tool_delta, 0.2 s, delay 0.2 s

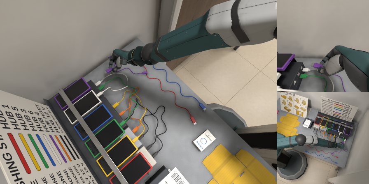R -153 599 311, -58 73 -35, -42 10 90, 2, tips 15 35 125, 16 60 126, 7 45 62. Base. Camera 719, -5 95 31, 100 5 0

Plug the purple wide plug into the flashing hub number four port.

R482484550503500496498t501517494i503483494m500500501 B500500500
